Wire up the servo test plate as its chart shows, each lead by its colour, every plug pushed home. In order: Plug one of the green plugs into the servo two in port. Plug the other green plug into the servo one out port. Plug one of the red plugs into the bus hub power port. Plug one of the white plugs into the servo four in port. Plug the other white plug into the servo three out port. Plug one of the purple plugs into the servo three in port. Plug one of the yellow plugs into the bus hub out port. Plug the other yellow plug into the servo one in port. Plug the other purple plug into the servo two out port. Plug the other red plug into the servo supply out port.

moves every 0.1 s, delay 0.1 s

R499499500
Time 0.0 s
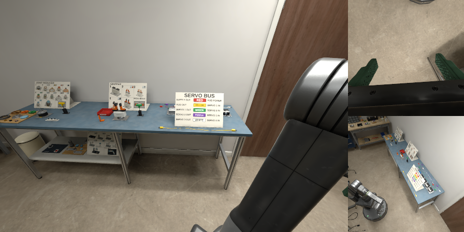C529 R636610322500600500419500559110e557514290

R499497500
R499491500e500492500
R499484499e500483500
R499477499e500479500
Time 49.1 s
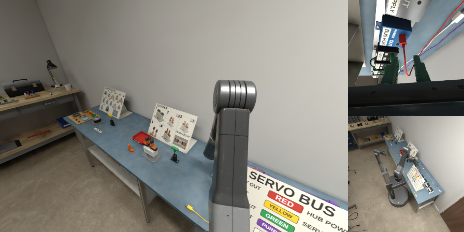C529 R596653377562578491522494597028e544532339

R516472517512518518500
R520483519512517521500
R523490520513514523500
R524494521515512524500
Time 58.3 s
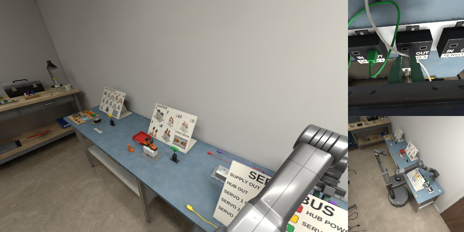C529 R667666328469585458581500441015e613565326

R498500500
hold
R498499500
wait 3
R498502500
R498505500
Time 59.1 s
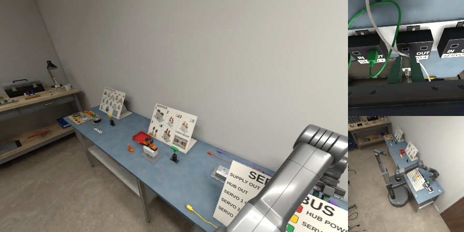C529 R667666328469585458581500441015e613565326

R498505500
R499503499
R499502499
R499503500
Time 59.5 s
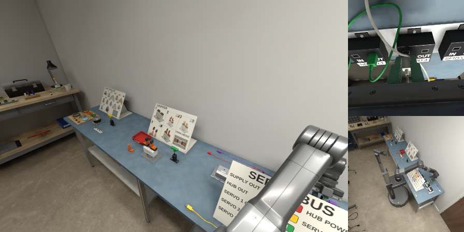C529 R667669328469585458581500441015e613567326

R499504500
R498504500
R498503500
R498503500501501499500
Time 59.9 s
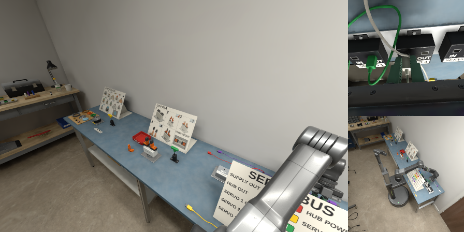C529 R667670328469585457581500441015e614568326

hold
hold
R498505500
R498509499502500499500
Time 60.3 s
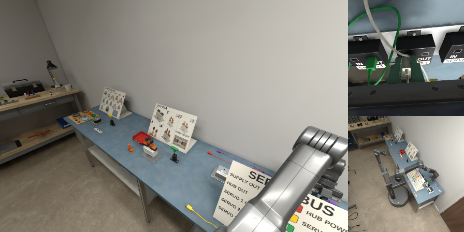C529 R667670328469585458580500441015e614567326

R498511499
R498511499502500499500
R498509499
hold
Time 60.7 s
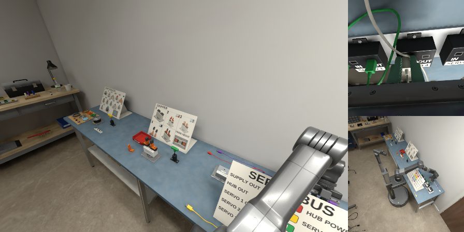C529 R667672328470586459580500440015e615568327

hold
R498504499
R498500500502500499513
R498499500
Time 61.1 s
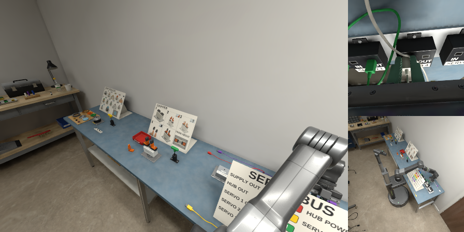C529 R667672328470586459580500441015e614568326

hold
hold
hold
hold
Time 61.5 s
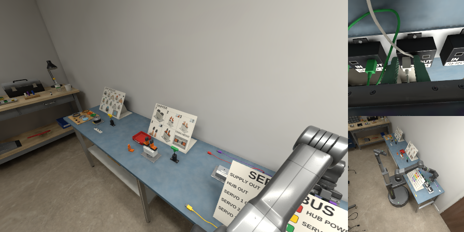C529 R666672328470587460580500441028e614567326

hold
hold
R500493500
R500486501
R500482502
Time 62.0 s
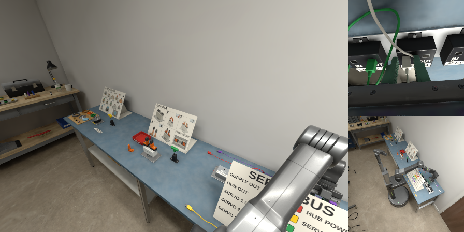C529 R667671328470587460580500441028e613566326

R501481503500497501500
R503477503503487503500
R506473502506475505503
R511473499507466506500
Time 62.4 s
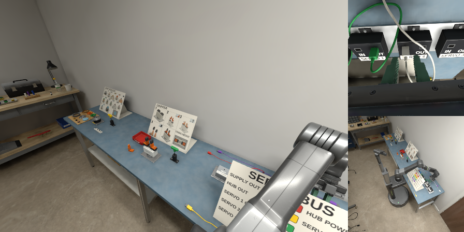C529 R668662329472587459585503448028e611562325

R516475497506461507500
R520478495505460508500
R523482495504459508500
R524487495502459509500
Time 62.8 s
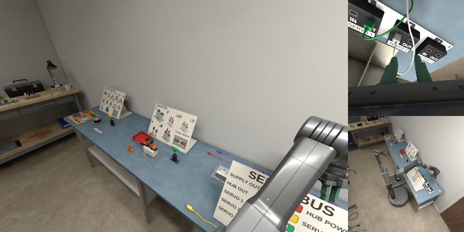C529 R675652328487589456599516503031e608556323

R524491496501459510500
R523495497500459510500
R521498498499459511500
R521501498497459512500
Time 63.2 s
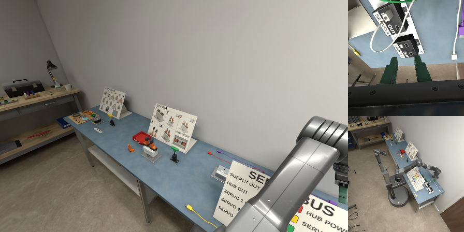C529 R686648327502589455574529560031e608556322

R521503498496460512500
R521504498495460512500
R521504498494459511500
R521504498493460511500
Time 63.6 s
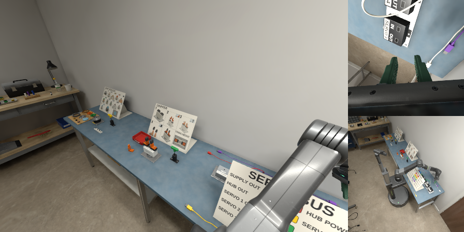C529 R697649326515588455511544589031e611560322

R520504499492460512500
R521505499491460512500
R520505499490460511500
R520505498488461511500
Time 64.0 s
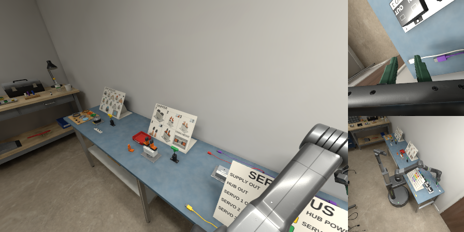C529 R706651325525587456457550575031e614563321

R519505498487461511500
R519505499486461512500
R518505499485462511500
R517506499485462511500
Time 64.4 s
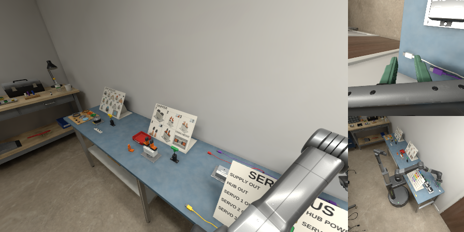C529 R715654325535584458416548525031e617567321

R516506499484462511500
R514506499482462512500
R512506499482463512500
R509506498483467511500
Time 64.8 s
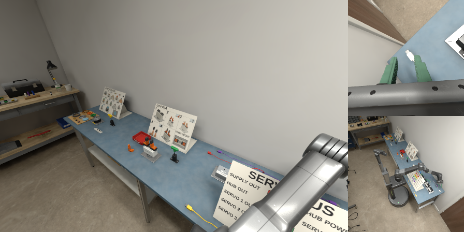C529 R723657324544581461412530463031e619571320

R505506498484471510500
R501504500488479508500
R499502500492487505500
R499500500
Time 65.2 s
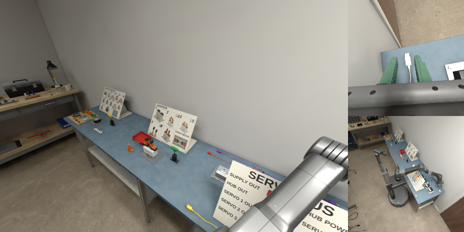C529 R726660324548579462434504425031e621573320

hold
R499498500500500500500
hold
hold
R501506498
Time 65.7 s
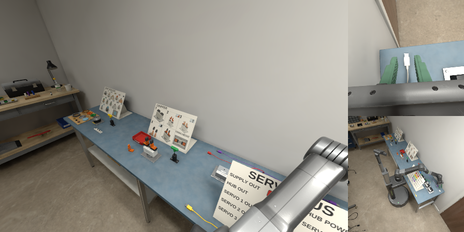C529 R726661324548579462438500422031e621573320

R504514496500499499500
R505520495
R503522496
R501523498
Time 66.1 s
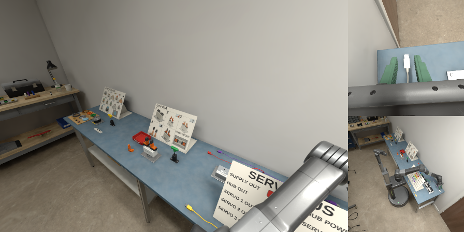C529 R728668322549579462439500421031e623577320

R500524499
R500522499
R500519499
R499515499
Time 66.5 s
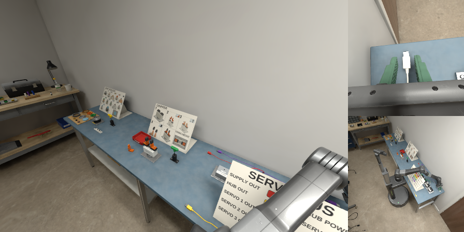C529 R729678322549579462439500421031e626585320

R498509500
R498504500
hold
hold
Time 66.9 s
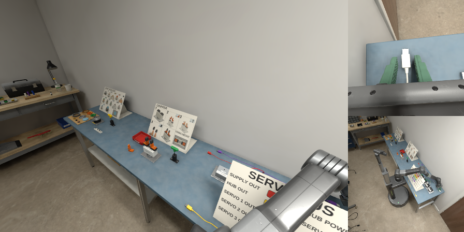C529 R729682322549579462439500421031e627588321

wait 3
R499498499
hold
R499498500
hold
hold
R499499500500500500469
hold
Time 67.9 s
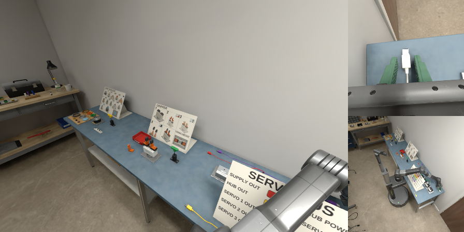C529 R729682322549579462439500421031e627588320

hold
R498498499
hold
hold
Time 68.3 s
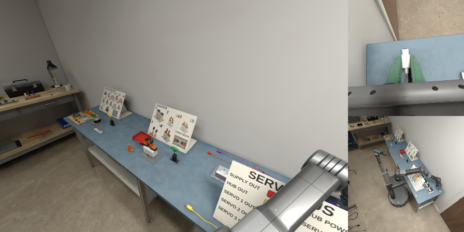C529 R729682322549579462439500421015e627588320

hold
R499499500
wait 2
R497493501
R495487502502501500500
R492483503511504502500
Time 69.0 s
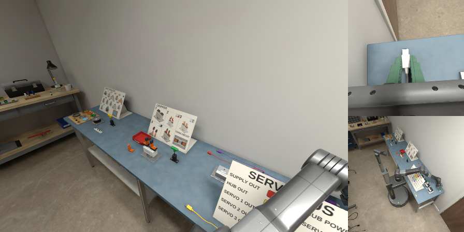C529 R729680322549579462439500421015e626587320

R489482503520508504500
R484481498525511506500
R479480494528513507500
R477479492529514507500
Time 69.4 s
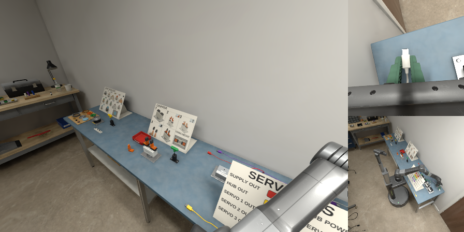C529 R722672322538591487426522437014e623571313

R476479490529515507500
R476480488529516507500
R475481487528517508500
R474483486528518508500
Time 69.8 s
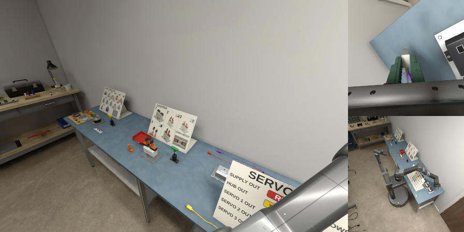C529 R713665318531594516413535465014e619559303

R474486485528519507500
R474492483528521507500
R474498482528522508500
R475504483527522509500
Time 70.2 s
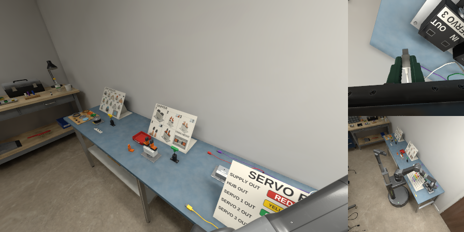C529 R701660310532582548405529514014e614547286

R478507484526523509500
R484509487524523508500
R490510491520520506500
R495508496514514504500
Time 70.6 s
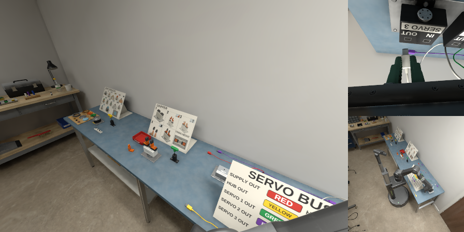C529 R695664306541568561413509549014e615547277

R498504498509509502500
R498501499504504501500
R498500500
R499499500500500500500
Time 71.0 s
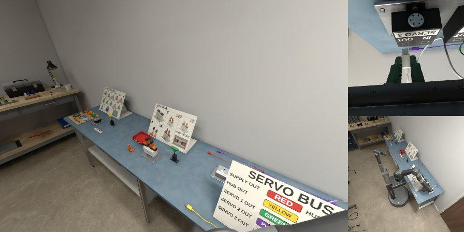C529 R694665305547562563419500559015e617549273

R499499500
R499500500
R498503501
R498506501
R499505500
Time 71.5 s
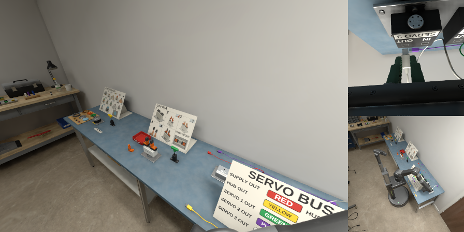C529 R694667305547562563419500559015e617550273

R499503500
R499502500
R499503500
R499504500
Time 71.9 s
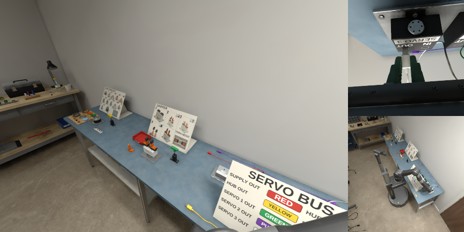C529 R694669305547562563419500559015e618551273

R498504500
R498503499
hold
hold
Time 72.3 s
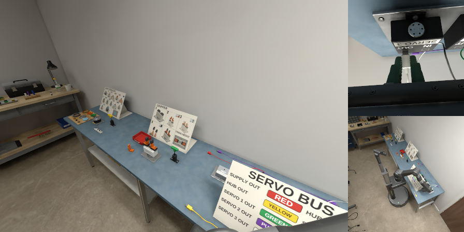C529 R694669305547561564419500559015e619552273

hold
hold
R499505500499500501500
R499509500498500501500
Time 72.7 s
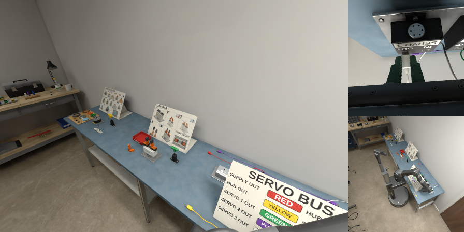C529 R694670305547561564419500559015e619552273

R499511500498500501500
R499512501498500502500
hold
hold
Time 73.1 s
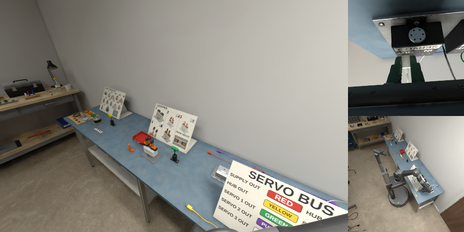C529 R695672305546562564419500559014e621554273

hold
R499504500
R498500500497501502513
R498499500
hold
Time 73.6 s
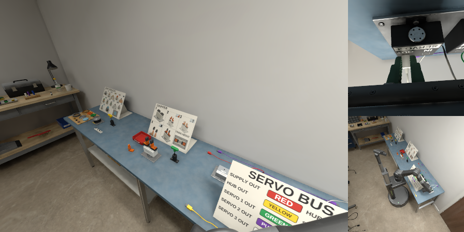C529 R694671305546563562420500560014e619553274

hold
hold
hold
hold
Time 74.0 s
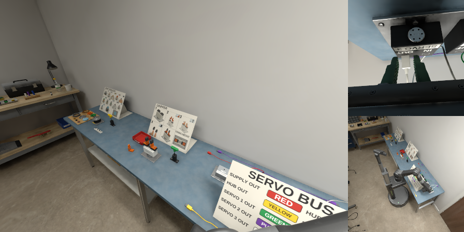C529 R694672305546564562420500560027e619552274

hold
R497495496
R494491492
R491488489
R490488488
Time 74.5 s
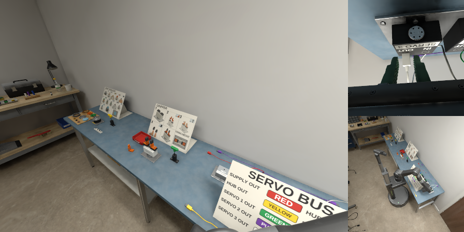C529 R693670303546564562420500560027e618551273

R490487488500499500500
R489487489499496500500
R484489490495486502500
R477492492490475504500
